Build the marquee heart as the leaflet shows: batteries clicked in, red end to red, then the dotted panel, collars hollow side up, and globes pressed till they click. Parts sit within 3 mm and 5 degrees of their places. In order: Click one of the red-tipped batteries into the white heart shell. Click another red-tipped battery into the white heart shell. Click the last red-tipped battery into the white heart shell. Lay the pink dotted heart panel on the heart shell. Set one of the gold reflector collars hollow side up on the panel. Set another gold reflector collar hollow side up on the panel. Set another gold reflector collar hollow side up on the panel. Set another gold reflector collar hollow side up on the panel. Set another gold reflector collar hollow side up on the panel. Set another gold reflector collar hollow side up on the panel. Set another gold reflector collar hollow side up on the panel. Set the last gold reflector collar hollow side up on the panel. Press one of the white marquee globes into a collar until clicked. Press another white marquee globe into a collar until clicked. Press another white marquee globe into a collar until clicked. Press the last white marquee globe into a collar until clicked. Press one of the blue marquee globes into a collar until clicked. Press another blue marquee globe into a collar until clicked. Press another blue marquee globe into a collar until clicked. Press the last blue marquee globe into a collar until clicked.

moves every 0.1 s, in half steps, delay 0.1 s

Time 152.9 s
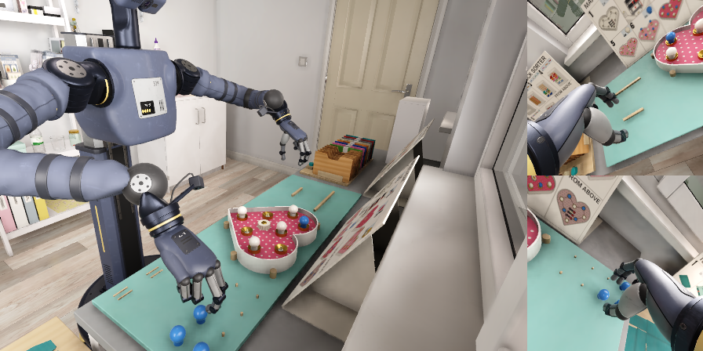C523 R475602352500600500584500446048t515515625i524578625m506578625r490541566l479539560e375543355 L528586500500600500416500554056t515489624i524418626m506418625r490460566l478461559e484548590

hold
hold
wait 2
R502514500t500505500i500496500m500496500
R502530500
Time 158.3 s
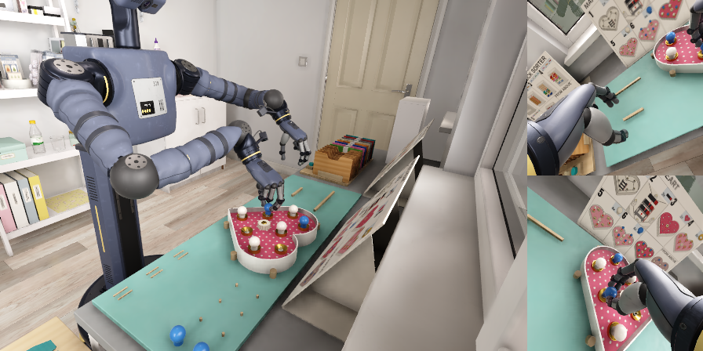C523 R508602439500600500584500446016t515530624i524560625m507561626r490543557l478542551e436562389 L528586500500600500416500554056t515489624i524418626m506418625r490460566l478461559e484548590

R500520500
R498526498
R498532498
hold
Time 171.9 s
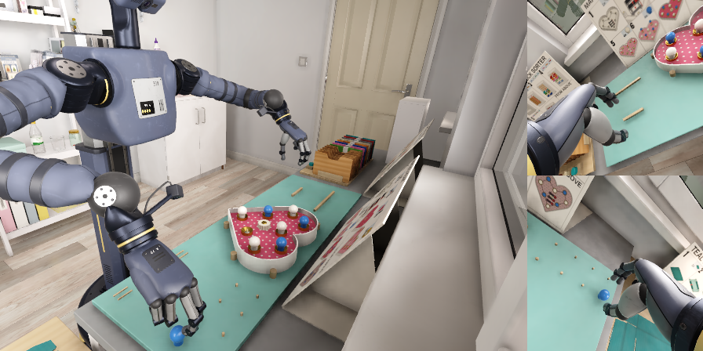C523 R468602340500600500584500446048t515515625i524578625m506578625r490540566l479540559e368539355 L528586500500600500416500554056t515489624i524418626m506418625r490460566l478461559e484548589

R500530498
R500534498t500505500m500495500
R500528500t500505500i500496500m500495500
R500520500t500504500i500496500m500495500
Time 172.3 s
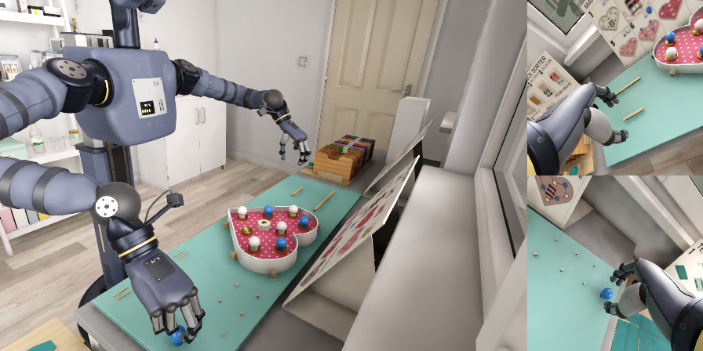C523 R468608340500600500584500446038t515520625i524573625m506573625r490540566l479540559e369541355 L528586499500600500416500554056t515489624i524418626m506418625r490460566l478461559e484548589

R500512500t500505500i500496500m500495500
Rt500505500i500496500m500495500
Rt500505500i500496500m500495500
Rt500505500i500496500m500495500
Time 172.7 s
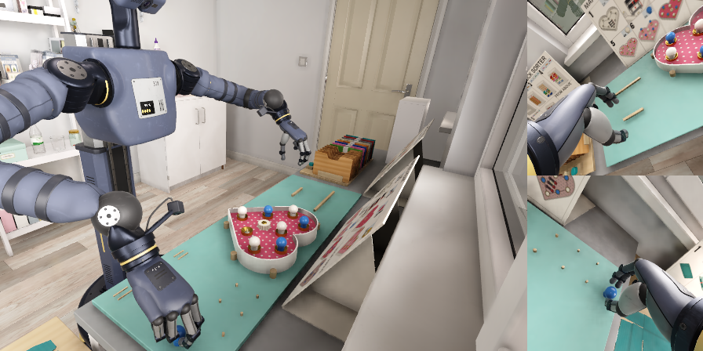C523 R468610340500600500584500446025t515526625i524568625m506566625r490540566l479540559e369542356 L528586500500600500416500554056t515489624i524418626m506418625r490460566l478461559e484548589

Rt500505500i500496500m500495500
Rt500505500i500496500m500495500
Rt500500499i500496500m500500499
Rt500500499i500495500m500501499
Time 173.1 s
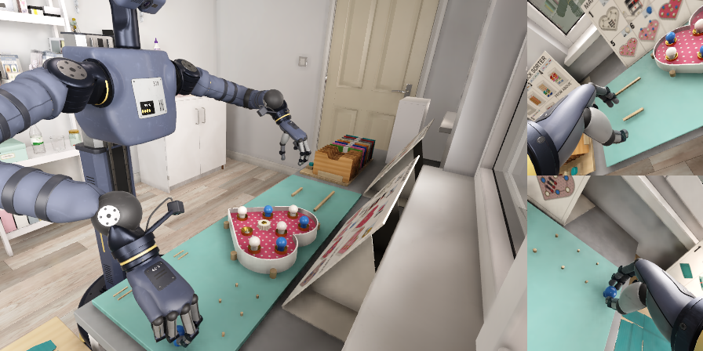C523 R468610340500600500584500446019t515529625i524563625m506562626r490540566l479540559e369542356 L528586500500600500416500554056t515489624i524418626m506418625r490460566l478461559e484548590

Rt500503499i500499500m500499499
R500492500t501509498i499499499m500496499r500500499
R500480500t501514498i499497499m500494499r500500497l500500498
R500464500t501510498
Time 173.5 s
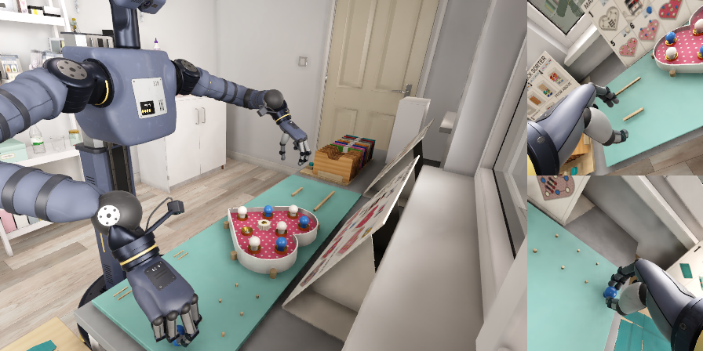C523 R468609340500600500584500446018t515530624i524563625m506562625r490540566l479540559e369541355 L528586500500600500416500554056t515489624i524418626m506418625r490460566l478461559e484548590

R500450504t501510498i499495499r500500497l501500497
R505434522m499493497r500500497
R515428543i499495498l501501498
R523450569t500510497r500500497l500500498e522494497
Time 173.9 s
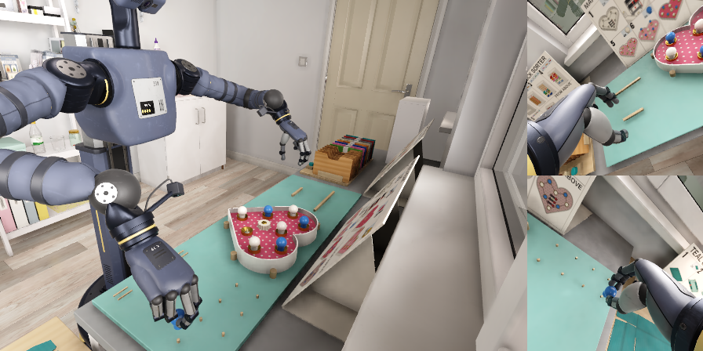C523 R469597343500600500584500446017t515531625i523563626m506562626r490540562l479540556e368538355 L528586499500600500416500554056t515489624i524418626m506418625r490460566l478461559e484548589

R530480588t500512496i499494498l500500498
R534496596t501513496m500493497r500501497l500500498
R535502598t501514496l500501498
R533500598r500501498l500501498
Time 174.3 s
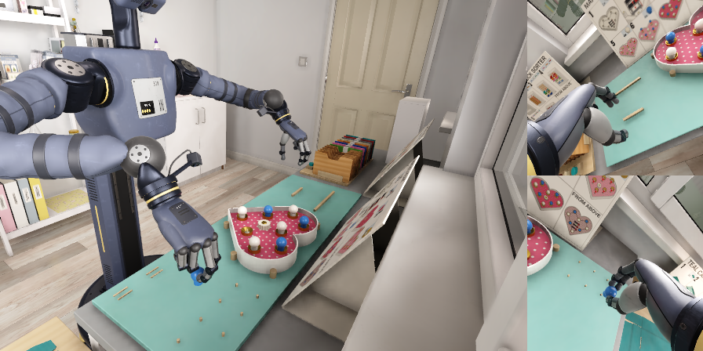C523 R476592363500600500584500446016t515531624i523563625m506562625r490540559l479540553e378542355 L528586500500600500416500554056t515489624i524418626m506418625r490460566l478461559e484548589

R533500598t501513496m500492497r500501498l500501498
R533500598
R533502598e575526517
R533502598r499502499e582524523
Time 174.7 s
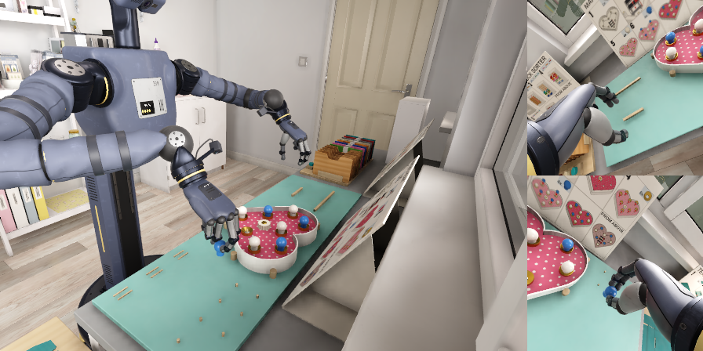C523 R483592387500600500584500446016t515531624i523563625m506562625r490541557l478541551e393549358 L528586500500600500416500554056t515489624i524418626m506418625r490460566l478461559e484548589

R533498598e582526529
R533500598e585526537
R532502594e583524543
R527514578e567522540
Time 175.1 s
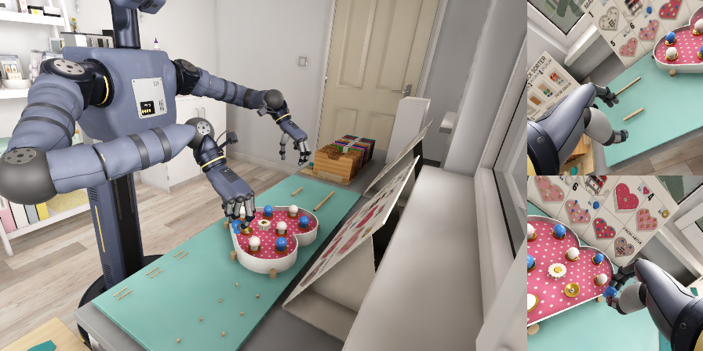C523 R490592406500600500584500446016t515531624i523563625m506562625r490543556l478541551e411554366 L528586500500600500416500554056t515489624i524418626m506418625r490460566l478461559e484548589

R520524559
R510528533
R503526512
R500514502t500513497
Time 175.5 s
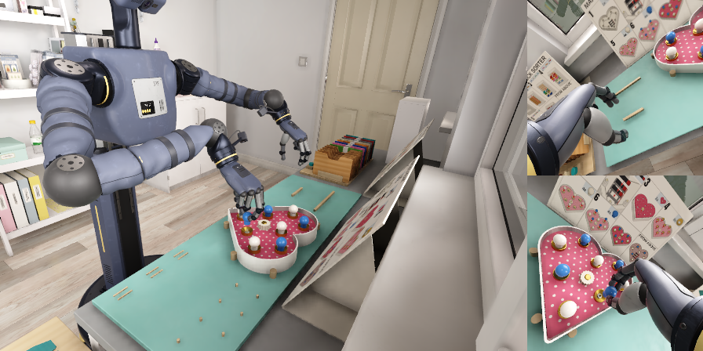C523 R493598417500600500584500446016t515531624i523563625m506562625r490543556l478541551e417558371 L528586500500600500416500554056t515489624i524418626m506418625r490460566l478461559e484548589

hold
hold
hold
R498500500
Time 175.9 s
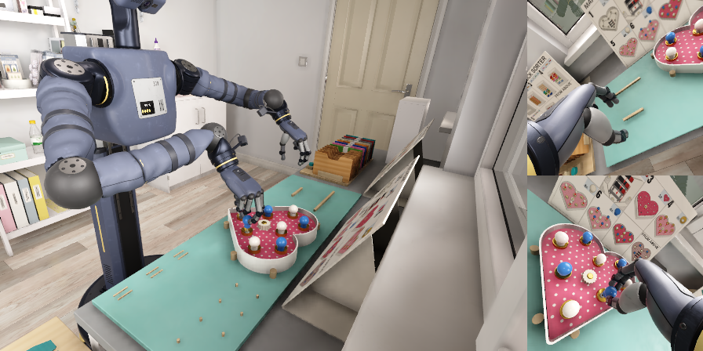C523 R493598417500600500584500446016t515531625i523563625m506562625r490543556l478541551e417558371 L528586500500600500416500554056t515489624i524418626m506418625r490460566l478461559e484548589

hold
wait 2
R500508502494500500500t501519494i499491497m500488495
R500516504490500501500t502525491i499488496m500486493
R500520502
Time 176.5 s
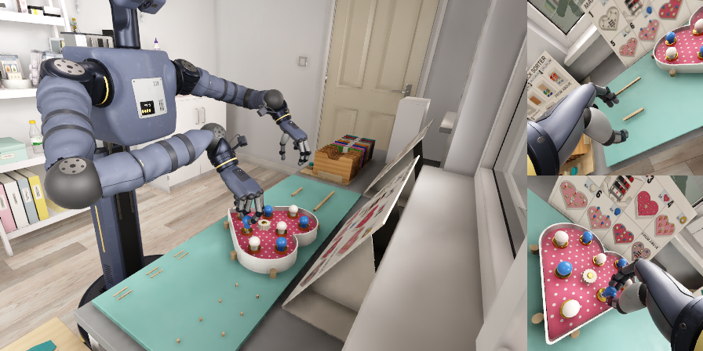C523 R493600417500600496584498446016t515531625i524562625m507562625r490543556l478541551e418559372 L528586500500600500416500554056t515489624i524418626m506418625r490460566l478461559e484548590

R500520500t502526490i498488496m499485493
R500520500
R498520500
R498528498
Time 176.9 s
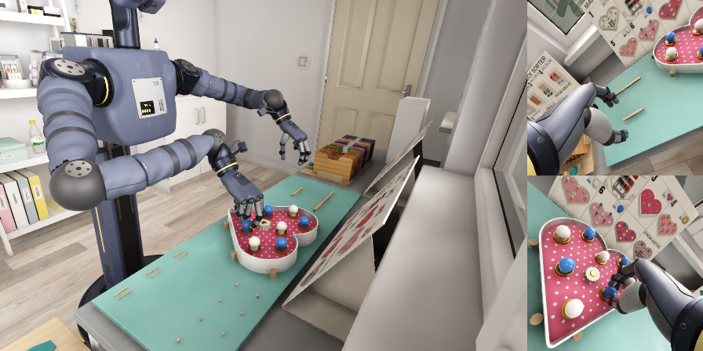C523 R493602417501600496584497446015t514531624i524561625m506562625r490543556l478541551e417560372 L528586500500600500416500554056t515489624i524418626m506418625r490460566l478461559e484548589

R500534498
R498532498500500502500t504527490m499487495
R498530498
R498522498
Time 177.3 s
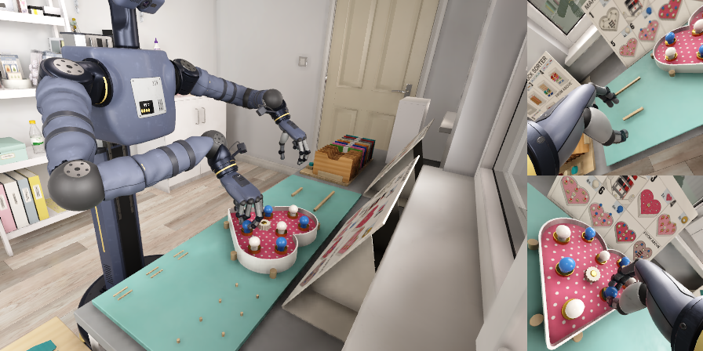C523 R493603417502600495584496446015t513531624i524561625m505561625r490543556l478541551e417561373 L528586500500600500416500554056t515489624i524418626m506418625r490460566l478461559e484548589

R498514498
R498512498
hold
hold
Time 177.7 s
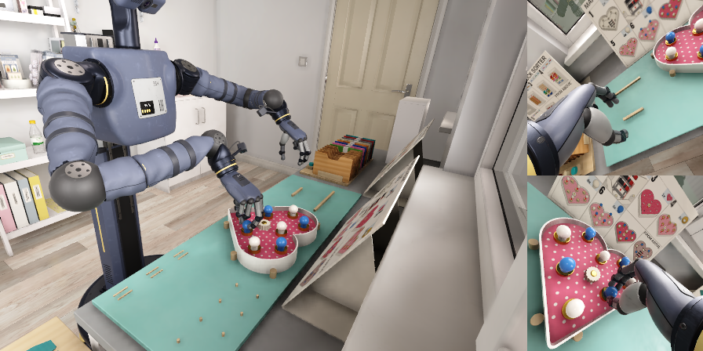C523 R493603417501600495584497446015t513531624i524561625m505562625r490543556l478541551e417561373 L528586500500600500416500554056t515489624i524418626m506418625r490460566l478461559e484548590

hold
R500506498t503520493i498492497m500490496
R498502498t501507498i499497499m500496499
R500502498t500499500i500501500m500501500
Rt500498500i500502500m500502500
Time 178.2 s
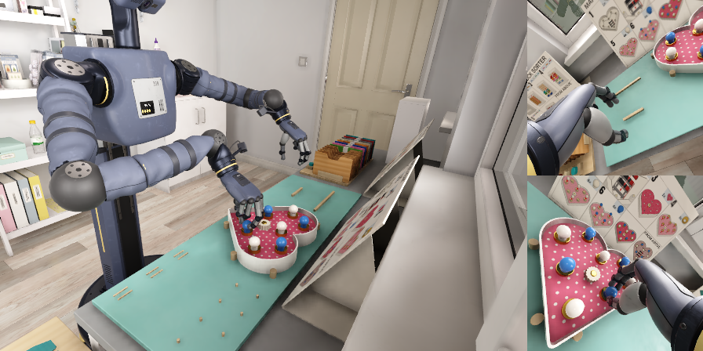C523 R493603417501600496584497446016t513530624i523562625m505562626r490543556l478541551e417561372 L528586500500600500416500554056t515489624i524418626m506418625r490460566l478461559e484548590

R498500498t500497500i500503500m500504500
R498498498t500496500i500504500m500504500
R500490498t501489500i500513500m500512500r500498504l500500503
R500478498t502484500i500521500m501517500r500499504l500499503
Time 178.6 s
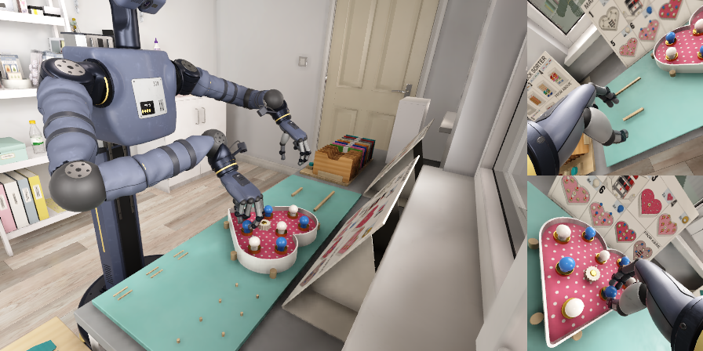C523 R493602417500600496584498446025t513526624i524566625m505566625r490543556l478541551e417560372 L528586500500600500416500554056t515489624i524418626m506418625r490460566l478461559e484548590

R494460494i500515500r500498507l501498506e503476490
R483450485i500507500
R461456460r500500504l500500503
R440468438r500500502l500500502
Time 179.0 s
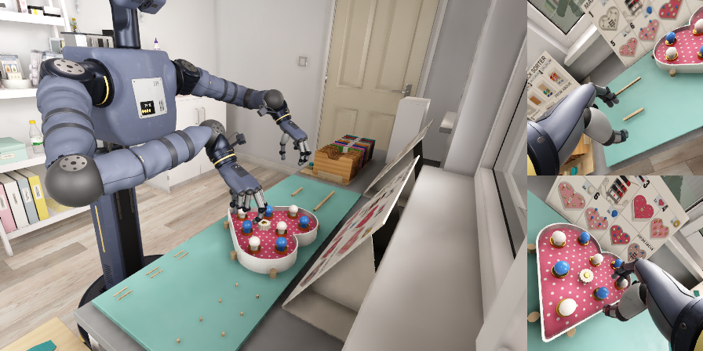C523 R489593413500600495584497446056t515511624i524583625m506582626r490541563l478539557e414555368 L529586500500600500416500554056t515489624i524418626m506418625r490460566l478461559e484548590

R429480427502500500500r500500502l500500502
R427486425504500502500
R427486427504500502500e389456461
R429488428r500500501e388448469
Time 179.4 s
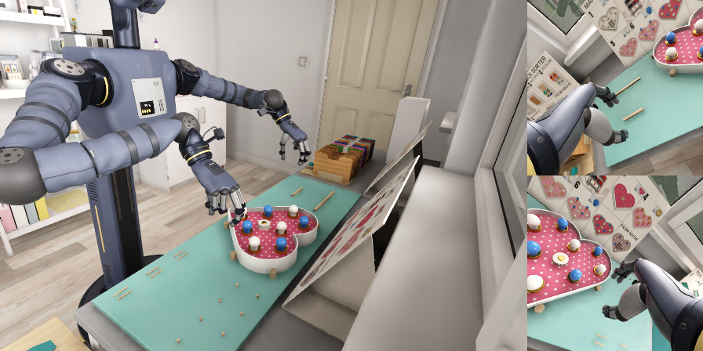C523 R473589396500600498584499446056t515511624i524583625m506582626r490541565l478539559e391548358 L528586499500600500416500554056t515489624i524418626m506418625r490460566l478461559e484548590

R433488430502500500500
R438488434504500500500
R453492451
R470494468
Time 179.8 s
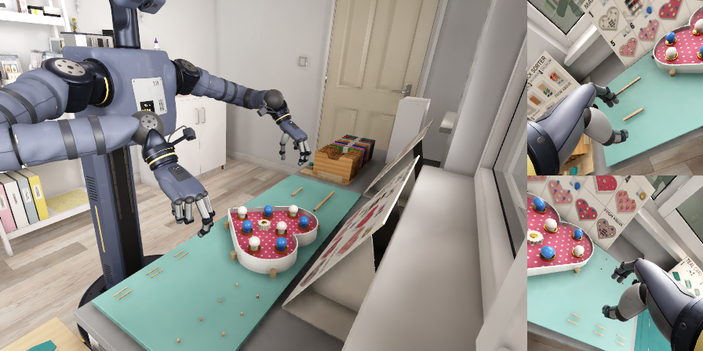C523 R460586383500600499584499446056t515511624i524583625m506582626r490540566l478539559e369537355 L528586499500600500416500554056t515489624i524418626m506418625r490460566l478461559e484548590

R485498485
hold
R500500500
hold
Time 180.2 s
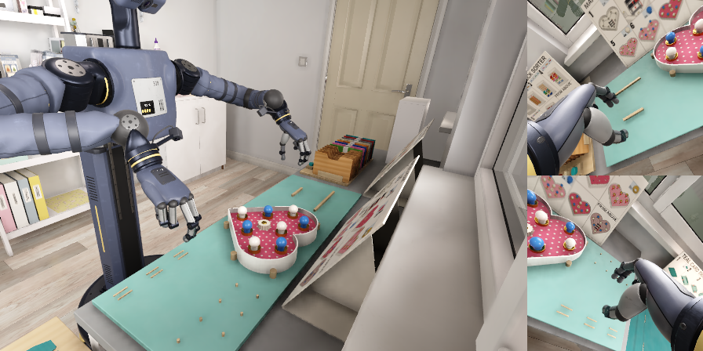C523 R458586381500600499584500446056t515511624i524583625m506582626r490540566l478539559e366536355 L528586500500600500416500554056t515489624i524418626m506418625r490460566l478461559e484548590

hold
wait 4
R500500500502500500500
hold
hold
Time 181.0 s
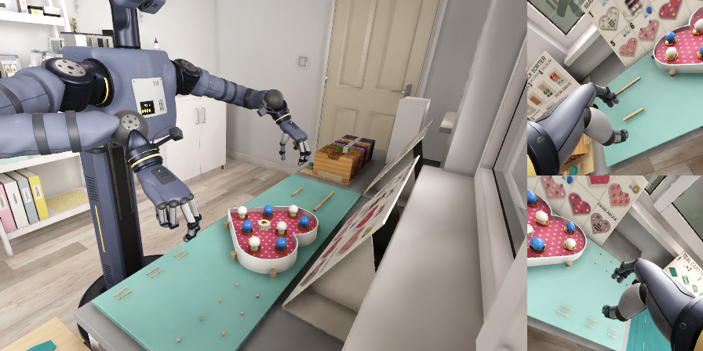C523 R458586381500600500584500446056t515511624i524583625m506582626r490540566l478539559e366535355 L528586500500600500416500554056t515489624i524418626m506418625r490460566l478461559e484548589

hold
hold
hold
hold
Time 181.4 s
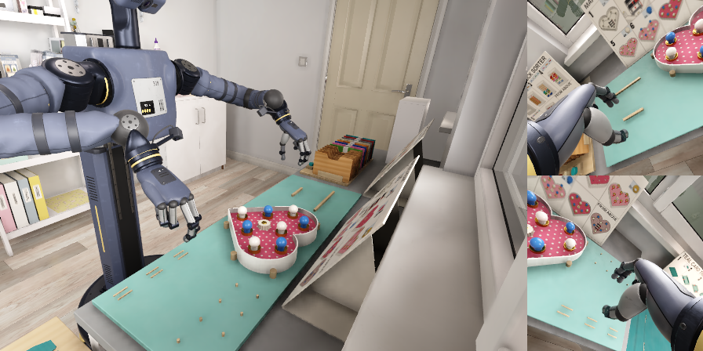C523 R458586381500600500584500446056t515511624i524583625m506582626r490540566l478539559e366535355 L528586500500600500416500554056t515489624i524418626m506418625r490460566l478461559e484548589

hold
hold
hold
hold
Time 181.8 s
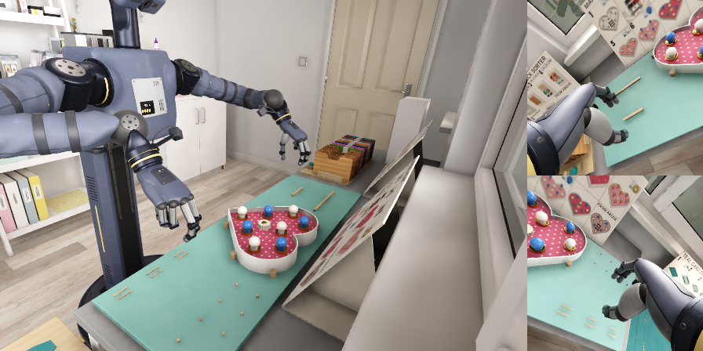C523 R458586381500600500584500446056t515511624i524583625m506582626r490540566l478539559e366535355 L528586500500600500416500554056t515489624i524418626m506418625r490460566l478461559e484548589

done
